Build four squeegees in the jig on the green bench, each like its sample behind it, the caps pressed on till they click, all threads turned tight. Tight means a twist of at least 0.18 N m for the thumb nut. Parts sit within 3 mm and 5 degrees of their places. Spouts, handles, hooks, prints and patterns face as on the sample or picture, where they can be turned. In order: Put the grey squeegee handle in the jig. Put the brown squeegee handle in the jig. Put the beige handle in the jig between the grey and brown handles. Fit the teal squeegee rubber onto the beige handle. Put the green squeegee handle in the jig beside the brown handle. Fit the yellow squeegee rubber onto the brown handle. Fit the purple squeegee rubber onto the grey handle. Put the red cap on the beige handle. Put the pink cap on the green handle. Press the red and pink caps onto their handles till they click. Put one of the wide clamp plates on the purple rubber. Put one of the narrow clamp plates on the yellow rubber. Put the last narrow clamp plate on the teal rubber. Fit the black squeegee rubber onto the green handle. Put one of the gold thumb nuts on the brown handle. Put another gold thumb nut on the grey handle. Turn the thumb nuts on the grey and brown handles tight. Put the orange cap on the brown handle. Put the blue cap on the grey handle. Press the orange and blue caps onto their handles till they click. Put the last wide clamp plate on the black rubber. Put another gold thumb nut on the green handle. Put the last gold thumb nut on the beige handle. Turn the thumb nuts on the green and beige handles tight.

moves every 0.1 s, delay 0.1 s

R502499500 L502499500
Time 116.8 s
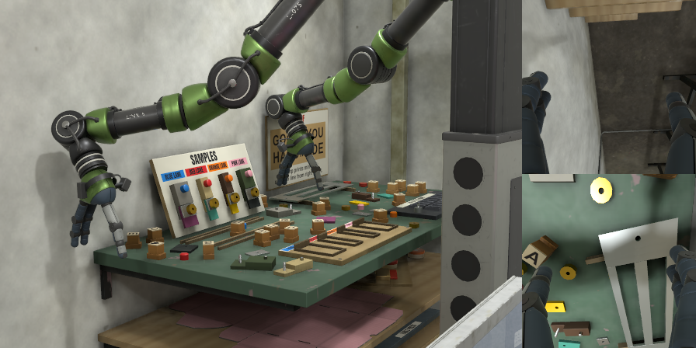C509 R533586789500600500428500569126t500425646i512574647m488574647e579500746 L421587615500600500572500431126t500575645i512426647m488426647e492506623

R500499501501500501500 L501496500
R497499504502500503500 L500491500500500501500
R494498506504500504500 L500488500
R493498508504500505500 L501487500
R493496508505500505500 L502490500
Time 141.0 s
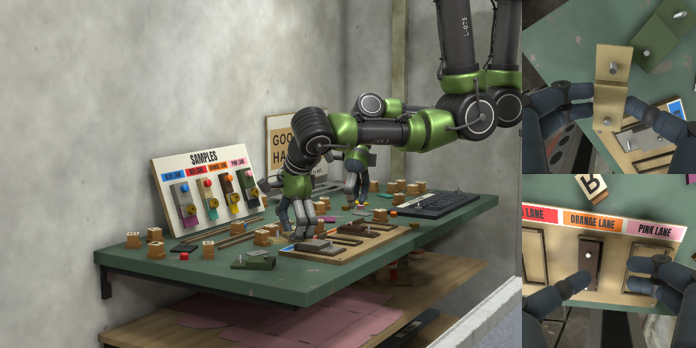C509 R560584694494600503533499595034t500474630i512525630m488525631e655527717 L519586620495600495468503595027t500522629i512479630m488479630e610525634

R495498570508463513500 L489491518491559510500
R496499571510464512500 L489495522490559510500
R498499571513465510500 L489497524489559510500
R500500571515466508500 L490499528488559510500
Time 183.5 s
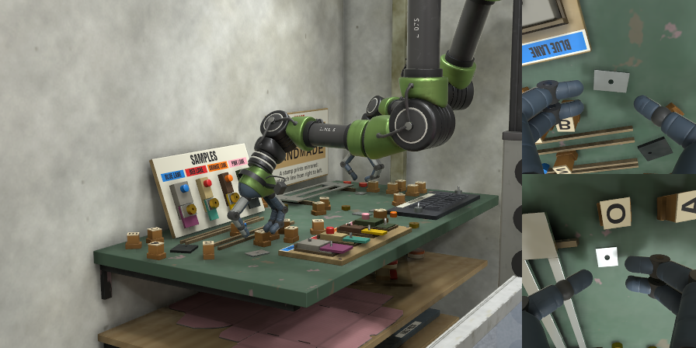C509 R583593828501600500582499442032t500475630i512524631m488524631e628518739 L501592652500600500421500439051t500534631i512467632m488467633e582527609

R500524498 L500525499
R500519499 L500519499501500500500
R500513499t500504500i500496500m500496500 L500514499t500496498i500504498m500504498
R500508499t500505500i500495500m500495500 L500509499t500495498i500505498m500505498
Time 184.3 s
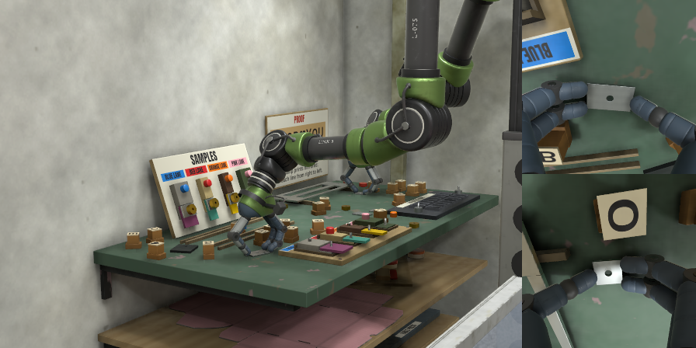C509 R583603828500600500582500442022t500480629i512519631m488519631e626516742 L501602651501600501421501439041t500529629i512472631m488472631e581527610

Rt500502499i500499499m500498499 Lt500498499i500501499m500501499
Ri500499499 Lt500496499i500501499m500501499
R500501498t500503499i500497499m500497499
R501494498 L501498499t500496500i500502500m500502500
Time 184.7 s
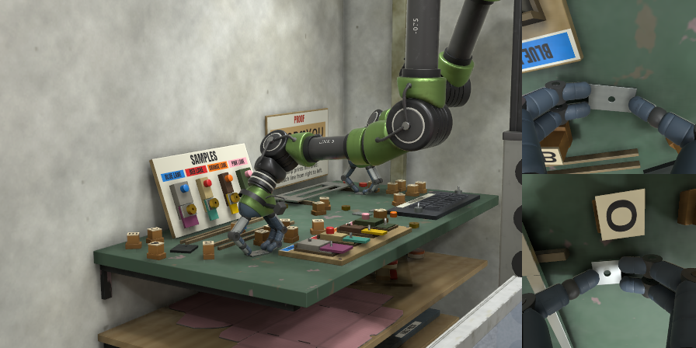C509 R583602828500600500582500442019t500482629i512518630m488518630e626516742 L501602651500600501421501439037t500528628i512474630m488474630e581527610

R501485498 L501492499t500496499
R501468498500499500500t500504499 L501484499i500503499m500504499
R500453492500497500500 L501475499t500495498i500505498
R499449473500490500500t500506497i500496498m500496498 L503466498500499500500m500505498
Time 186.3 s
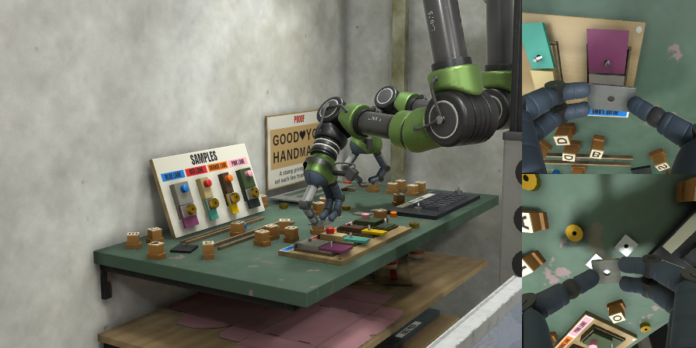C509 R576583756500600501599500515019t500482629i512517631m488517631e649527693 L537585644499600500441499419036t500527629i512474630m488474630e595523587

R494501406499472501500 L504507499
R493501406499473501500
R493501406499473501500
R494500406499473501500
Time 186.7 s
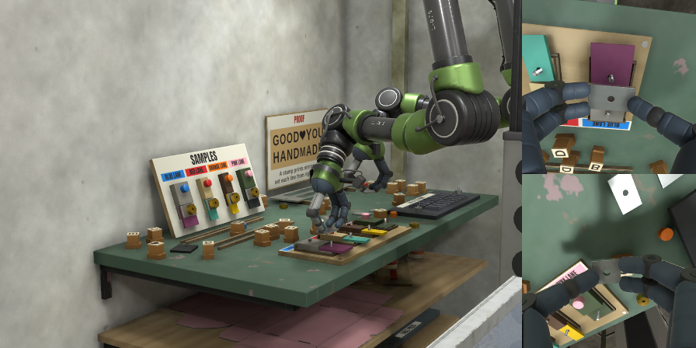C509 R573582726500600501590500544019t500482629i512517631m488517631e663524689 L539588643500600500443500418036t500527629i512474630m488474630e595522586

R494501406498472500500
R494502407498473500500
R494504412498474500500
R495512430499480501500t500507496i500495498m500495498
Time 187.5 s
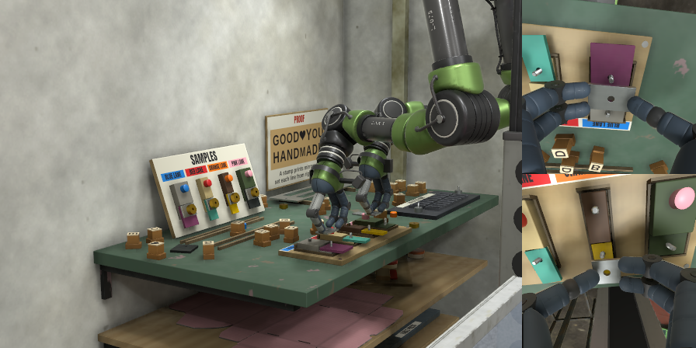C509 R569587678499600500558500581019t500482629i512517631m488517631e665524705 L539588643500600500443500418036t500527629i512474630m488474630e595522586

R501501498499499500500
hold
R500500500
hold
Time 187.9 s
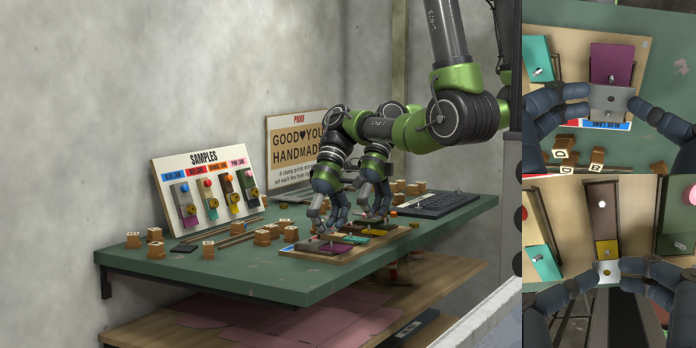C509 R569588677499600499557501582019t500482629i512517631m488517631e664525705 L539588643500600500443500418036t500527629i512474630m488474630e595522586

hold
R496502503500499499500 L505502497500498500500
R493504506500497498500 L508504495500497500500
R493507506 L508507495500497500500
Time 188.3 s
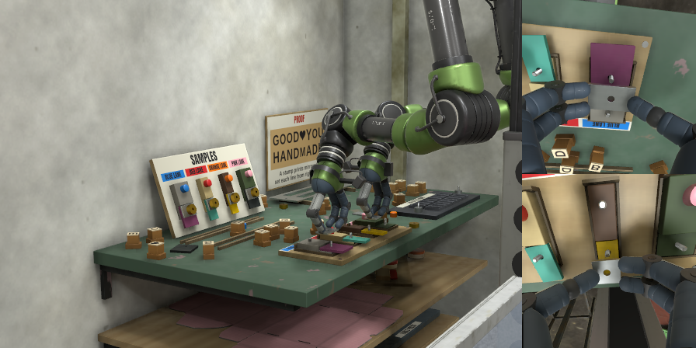C509 R569588677500600499557501582019t500482629i512517631m488517631e664525705 L539588643500600500443500418036t500527629i512474630m488474630e595522585

R495509503 L505509497
R499511501 L502510498
R500511500 L501511499
R501511500 L501511500
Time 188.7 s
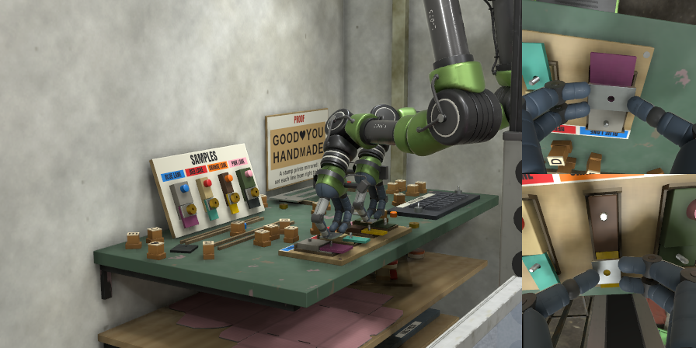C509 R567591678501600499555500584019t500482629i512517631m488517631e661525704 L541591642500600500445500416036t500527629i512474630m488474630e595522584

R500510500 L501510500
R500509500 L501509500
R500507500 L500507500
R501504500 L500505500
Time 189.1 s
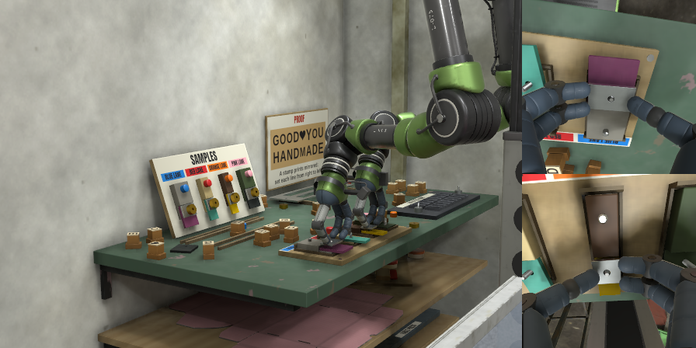C509 R567595678501600499555500584019t500482629i512517631m488517631e660525704 L541594642500600500445500416036t500527629i512474630m488474630e595522585

R501503500t500505497i500496498m500496498 Lt500495499i500504499m500504499
R501501500t500502499i500499499m500499499 Lt500498500i500501500m500501500
Rt500499500i500501500m500501500 Lt500501500i500499500m500499500
Rt500498500i500502500m500502500 L500500499t500502499i500497500m500497500
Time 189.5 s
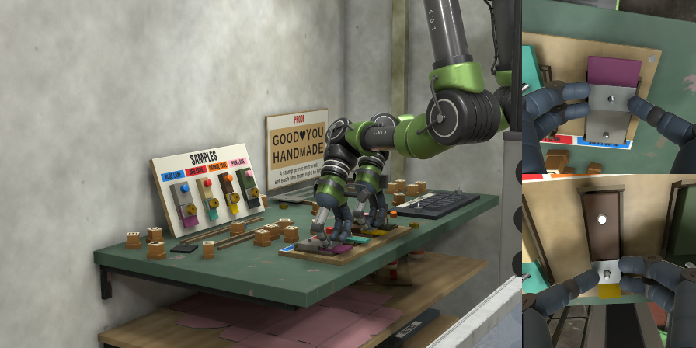C509 R567596678501600499555500584019t500482629i512518631m488517631e660525704 L541595642500600500445500416036t500527629i512474630m488474630e595522585

R500498500t500496500i500504500m500504500 L500499499t500504500i500496500m500496501
R500493500 L500493499t500503500i500496500m500496501
R501485500t500496500i500504500m500504500 L500485500499501500500t500503501i500496501m500495501
R502473506t500496500i500503500m500503500 L495474501500505500500t500504503i500496503m500494503
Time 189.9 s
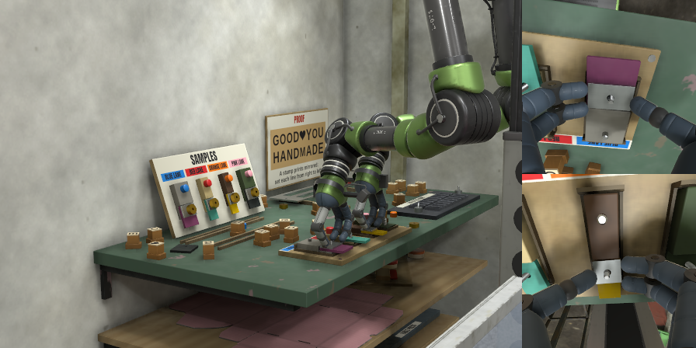C509 R567595678501600499555500584025t500479629i512521631m488521631e660526704 L541595642500600500445500416042t500530629i512471630m488471630e595522585

R504465515 L486466504500511500500t500504503m500496503
R507468535500501500500 L467468508500519500500i500498502
R512477555i500501500m500501500 L447476514500526500500
R515488571501502500500 L431486517500530500500
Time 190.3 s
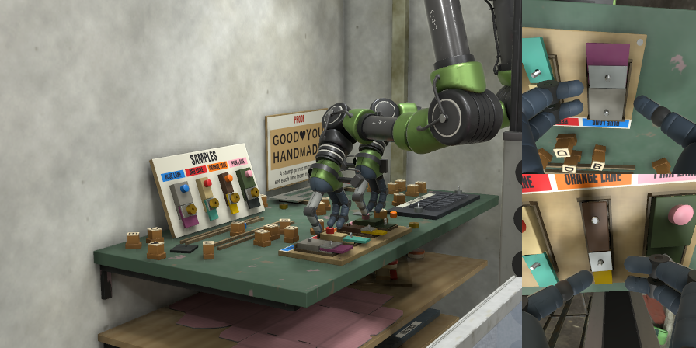C509 R568586683501600499555501583031t500475629i512523631m488523631e663525703 L537586643500600500437500422051t500534632i512467633m488466633e596522586

R516494579 L422493519500532500500
R517498582 L418497519500533500500
R517500583501501500500 L417499519500534501500
R517500584502502500500 L416499518501534501500
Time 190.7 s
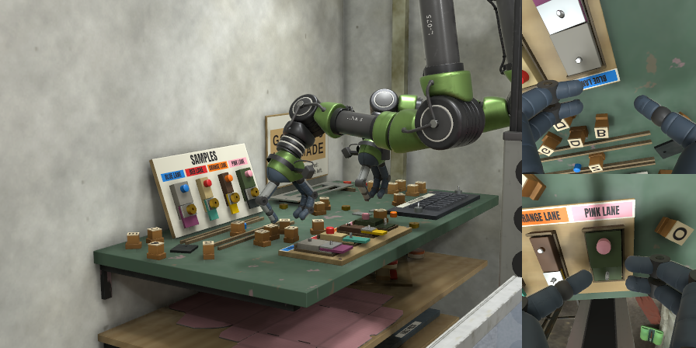C509 R573583707500600499557501582032t500475629i512524631m488524631e664524694 L514583649502600500414502448052t500535632i512466633m488466633e591526600

R517500584 L416499519501534501500
R518500584502502499500 L417499519501534501500
R518501584 L417500519501533501500
R517506581 L420503519501533501500
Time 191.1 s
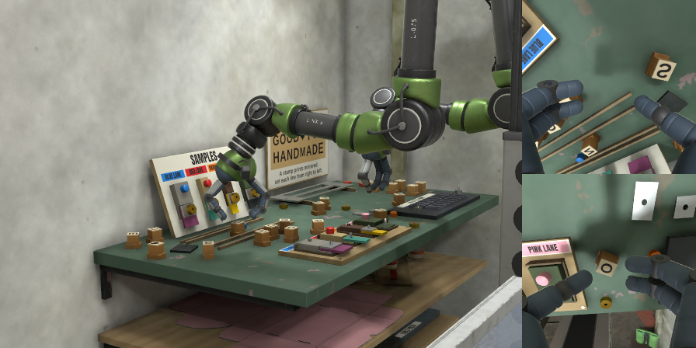C509 R578583734500600499558501581032t500475629i512524631m488524631e654526692 L487583656503600500401503484052t500535632i512466633m488466633e576527613

R516512574502501499500 L426508518501531501500
R512520553 L446516513501524501500
R508525531501501500500 L468522508501516501500
R505520513 L487519503
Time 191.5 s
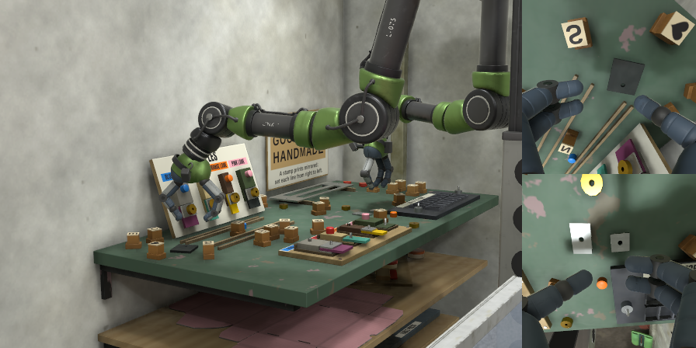C509 R583586758500600500559500581032t500475629i512524631m488524631e643527701 L463585662502600499402503518052t500535632i512466633m488466633e557524622

R503511504
hold
hold
hold
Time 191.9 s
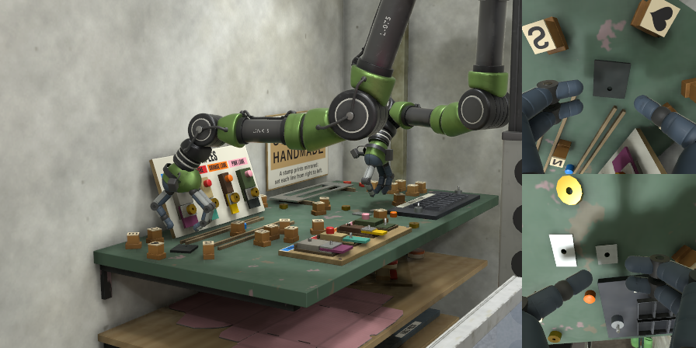C509 R584591761500600501560499580032t500475629i512524631m488524631e641527703 L459590663502600499403502525052t500535632i512466633m488466633e553523623

R500500500
hold
R501502500 L501501500
R501511500 L502511500
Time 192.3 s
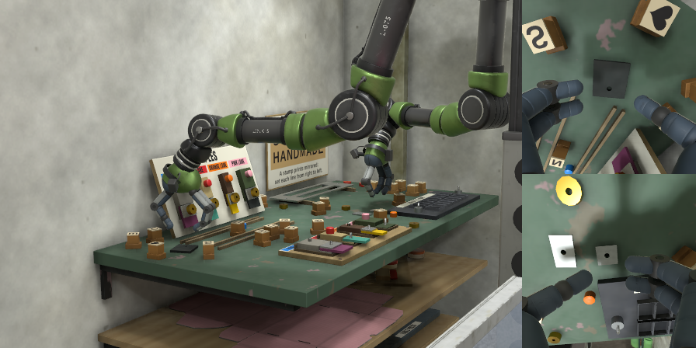C509 R584591761500600501560499580032t500475629i512524631m488524631e641527703 L459590663502600500403502525052t500535632i512466633m488466633e553523623

R500521500 L502521501500501500500
R500526500 L501527501
R500526500 L501526501
R500521500501500500500 L501521500
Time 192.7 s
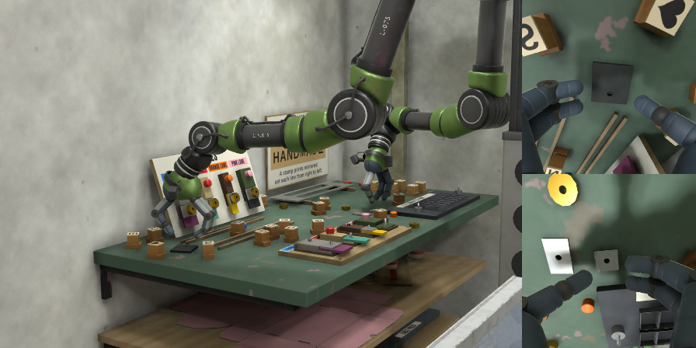C509 R584597761500600500560499580032t500475629i512524631m488524631e641527704 L459596663502600500403502526052t500535632i512466633m488466633e552523623

R501515499t500504501i500496500m500495500 L501515499t500496497i500504497m500504497
R501508499i500495500 L501508499500500500500i500505497m500505497
R501504499t500505500i500495500m500495500 L501504499t500496498
Rt500505500i500495500m500495500 Lt500495499i500504499m500504499
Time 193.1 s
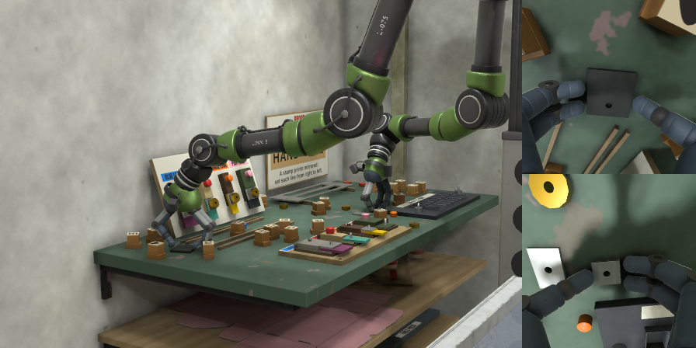C509 R584602761500600501560499580027t500477629i512521631m488521631e640527704 L459602663502600499404502526046t500532630i512469631m488469631e551522624

Rt500505500i500495500m500495500 Lt500495500i500505500m500505500
Rt500500501i500499500m500499500 Lt500501500i500502500m500505500
Rt500501499i500499499m500498499 Lt500499500m500501500
Rt500502498i500498498m500498498 Lt500497499i500502499m500502499
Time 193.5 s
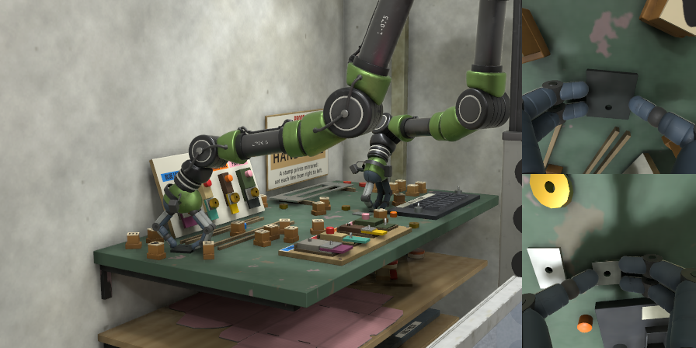C509 R584602761500600501560499580020t500481629i512518631m488518631e640527704 L459602663502600499404502526040t500529629i512472631m488472631e551522624

Rt500504499i500497499m500497499 L500499500
R501494499m500497499 L501491500t500496499i500503499
R501484499 L501481500t500496499
R501468498t500503499i500497499m500497499 L501466500t500496499i500503499m500503499
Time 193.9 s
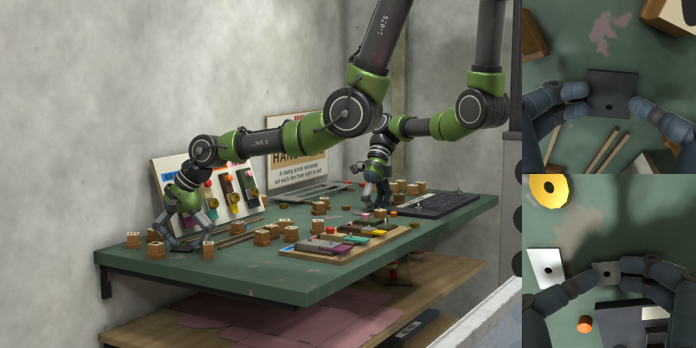C509 R584602761500600501560499580019t500481629i512517630m488517631e640527704 L459601663502600499404502526037t500527629i512473630m488473630e551522624

R500454493t500504498i500496499m500496499 L501454499t500496499i500503500m500503500
R495451474 L502453499t500498501i500502501m500502501
R489456451500499500500t500506497i500496498m500495498 L501460499t500497502i500504501m500504501
R485471436 L501475499t500497502i500504501m500504501
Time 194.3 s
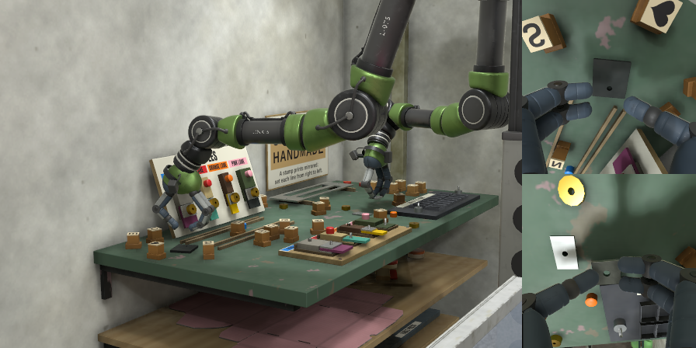C509 R583590759500600502560498580019t500481629i512517631m488517631e642527701 L459589663502600499404502526030t500523628i512477630m488476630e553523623

R488484450 Lt500496500i500505500m500505500
R494494472499500500500 Lt500495500i500505500m500505500
R498499490 Lt500495500i500505500m500505500
Lt500495500i500505500m500505500
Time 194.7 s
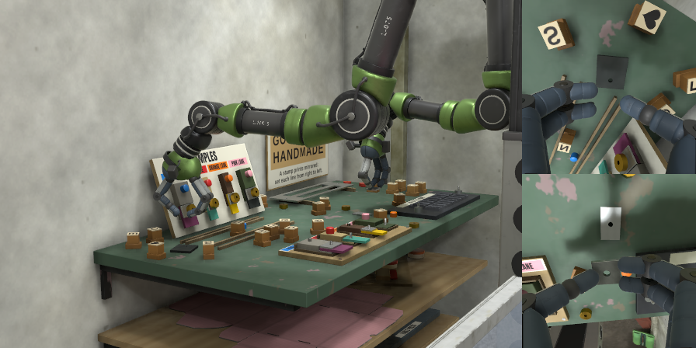C509 R579583743501600502559498581019t500481629i512517631m488517631e649527694 L459583663502600499404502526021t500519629i512481631m488481631e554523623

Lt500495500i500505500m500505500
Lt500495500i500505500m500505500
Lt500495500i500505500m500505500
Lt500495500i500505500m500505500
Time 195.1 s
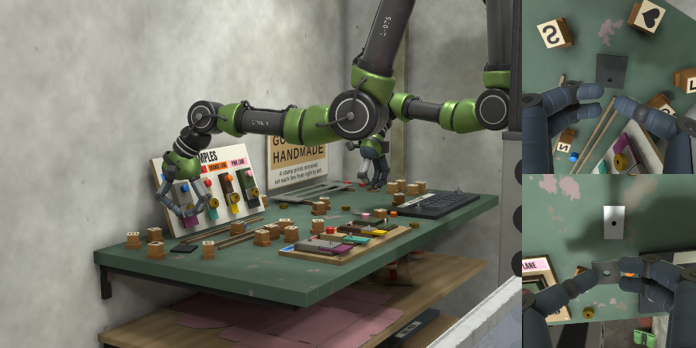C509 R579583742501600501559499581019t500481629i512517631m488517631e649527694 L459583663502600499404502526009t500513630i512487631m488487631e554523623

R501499499 Lt500499500i500499500m500499500
R498499490t500507496i500495498 L501504499t500512500i500489500m500489500
R495499477 L501511499t500522500i500480500m500481500
R490500455 L501517499t500523503i500478503m500479503
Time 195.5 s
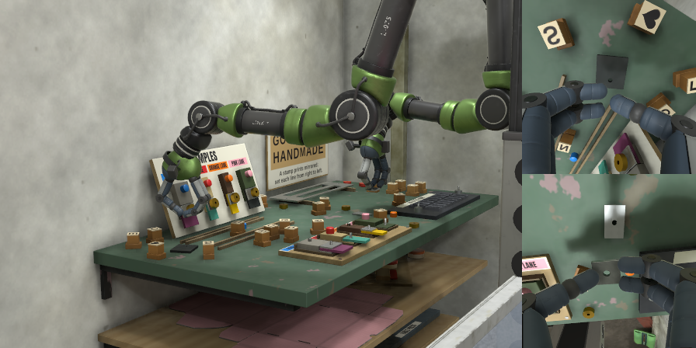C509 R579583742501600501559499581019t500481629i512517631m488517631e649527694 L459583663502600499404502526008t500512630i512488631m488487631e554523623

R485500435 L502520499
R481499420499499501500 L501516499i500492502m500492502
R479499412499499501500 Lt500503500
R479499408 L501503499
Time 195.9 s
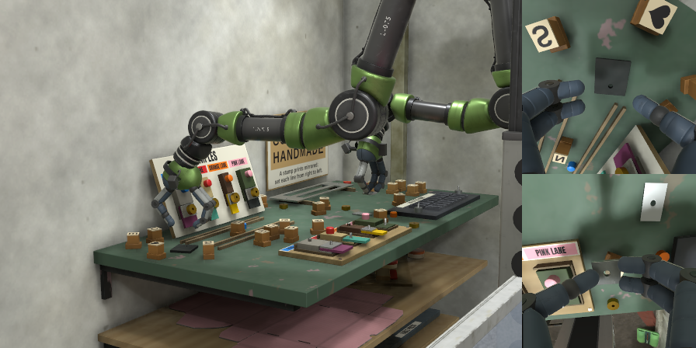C509 R574583724501600501559498581019t500481629i512517631m488517631e657526692 L459589663502600499404502526050t500534632i512467633m488467634e553523623

R478499407499499501500
R478499407 L501500500
R478499406498499502500
R478500407
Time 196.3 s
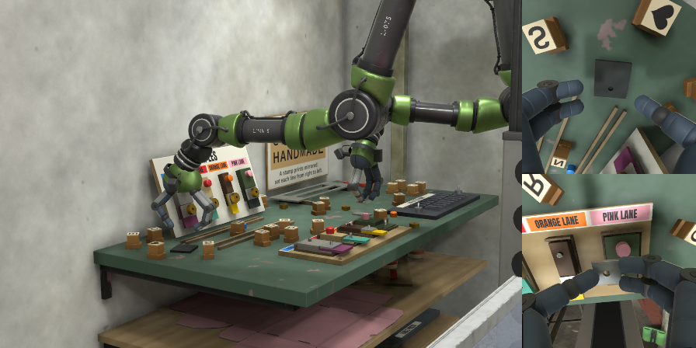C509 R566583695501600502558498582019t500481629i512517631m488517631e661525700 L459590663502600499404502526052t500535632i512466633m488467634e553523623

R479502408
R482508423498499501500
R488516444
R493517467
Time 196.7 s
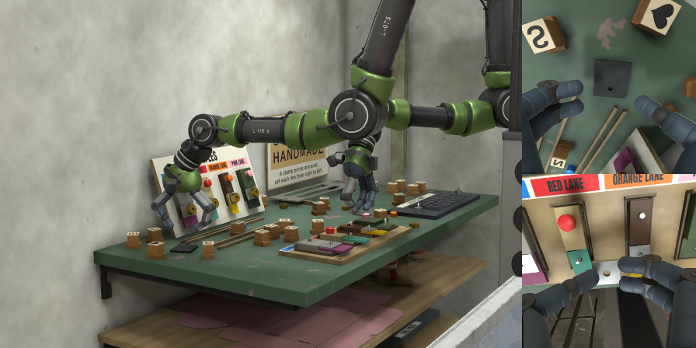C509 R558584667500600501557499582019t500481629i512517631m488517631e651527704 L459590663502600499404502526052t500535632i512466633m488467634e553523623

hold
hold
hold
hold
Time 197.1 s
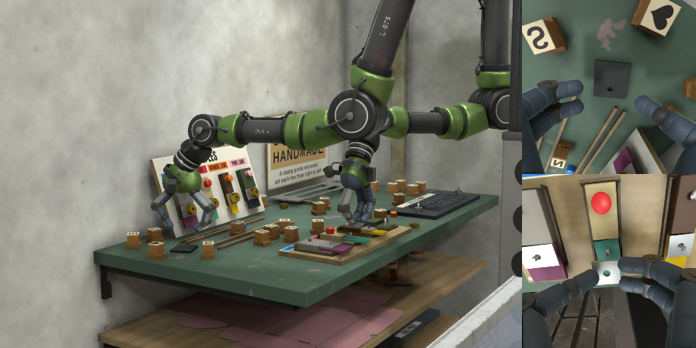C509 R556588658500600500557500582019t500481629i512517631m488517631e647527703 L459590663502600499404502526052t500535632i512466633m488467634e553523623

hold
hold
hold
R502500500
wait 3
R496501504499499499500 L501510500
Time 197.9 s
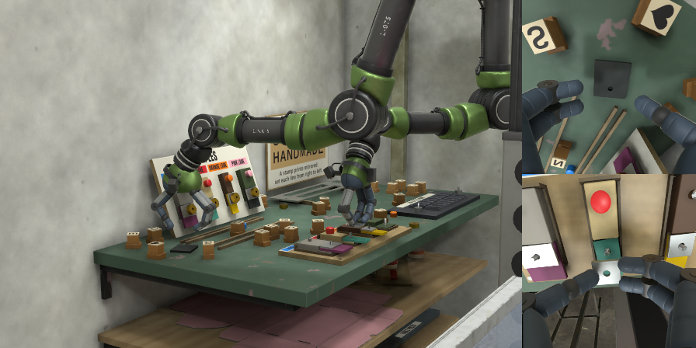C509 R556588658500600500557500582019t500481629i512517631m488517631e647527704 L459590663502600499404502526052t500535632i512466633m488467634e553523623

R492503507498498498500 L501521501
R492506507 L501527501
R495508505 L501526501
R499510502500499500500 L501520500
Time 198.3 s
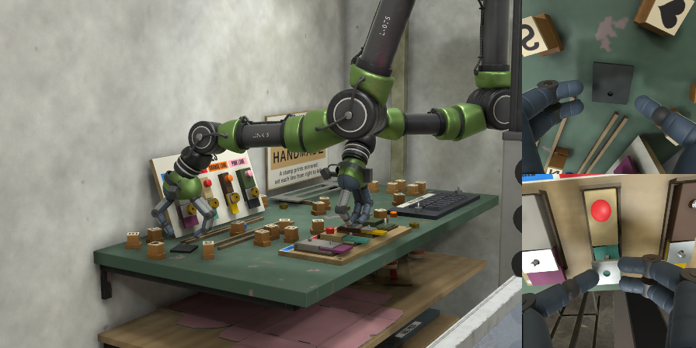C509 R555589660501600498556501583019t500481629i512517631m488517631e645527703 L459595663502600499403502526052t500535632i512466633m488467634e552523623

R501511501 L502514500t500496497i500504497m500503497
R502511500 L502508500t500495497m500504497
R502510500 Lt500495498i500504498m500504498
R501508500 L501501500t500496499i500504499m500503499
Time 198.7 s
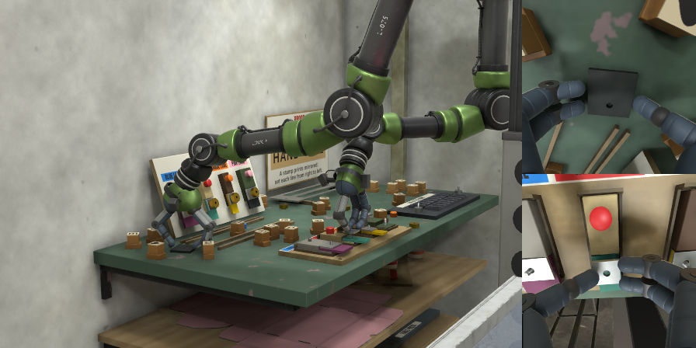C509 R554593661502600498555501584019t500481629i512517631m488517631e645527702 L459601663502600499404502526046t500532630i512469631m488469631e551522624

R501507500 Lt500495500i500505500m500505500
R501505500 Lt500495500i500505500m500505500
R501503500t500506497i500496499m500496499 Lt500500501i500501500m500501500
Rt500502499i500499500m500499500 Lt500499499i500501499m500501499
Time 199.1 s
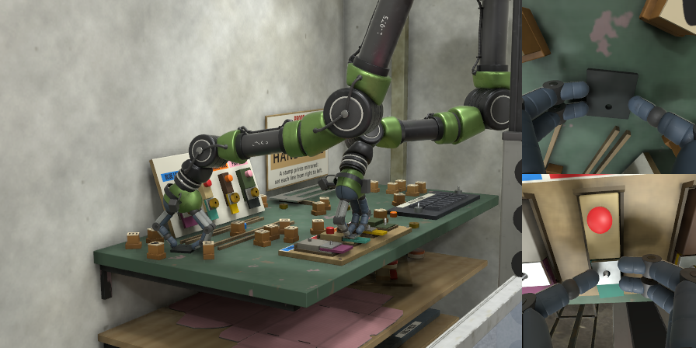C509 R554595660501600498555501584019t500481629i512517631m488517631e644527702 L459602663502600499404502526038t500527629i512473631m488473631e551522624

R501501500t500499500i500501500m500501500 L501499499t500496498i500503498m500503498
Rt500498500i500502501m500502500 L501492499t500493497i500506498m500506498
R501499500t500496500i500504501m500504500 L501481500
R501494500 L501465500
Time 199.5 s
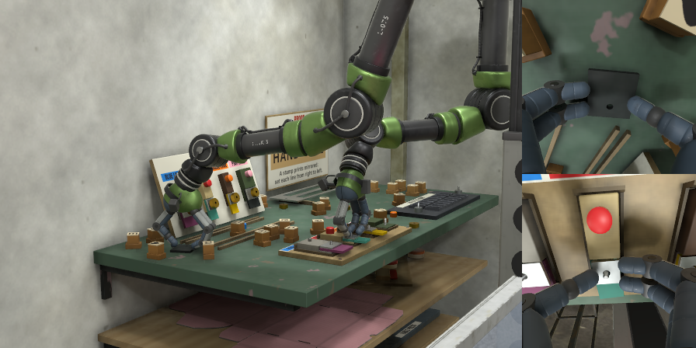C509 R554595660501600498555501584020t500481629i512517630m488518631e644527702 L459601663502600499404502526037t500527629i512473630m488473631e551522624

R502487500t500498500i500504501 L502454500
R502477500m500502500 L502453500
R502470500 L502460500
R501469500 L501474500500500500500
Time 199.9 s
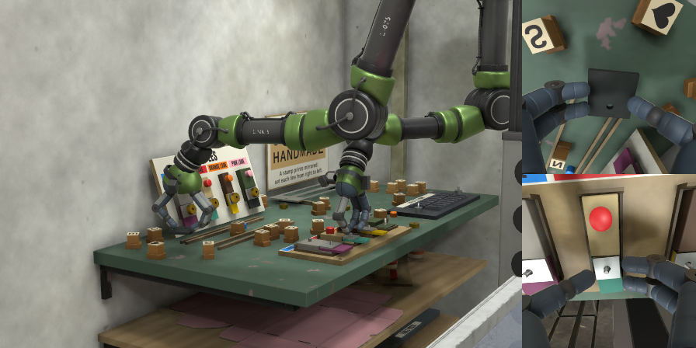C509 R554592660501600498555501584026t500478629i512521631m488521631e645527702 L459589663502600500404502526037t500527629i512473631m488473631e554523623

R501473500m500500499
R500482500
R501491500 L501498500
hold
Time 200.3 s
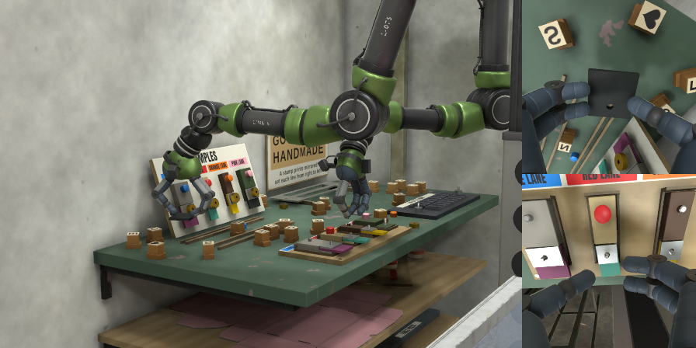C509 R554583661501600498555501584027t500478629i512522631m488522631e645527703 L459583663502600500404502526037t500527629i512473631m488473631e554523623

hold
hold
hold
B500499500
B500493500
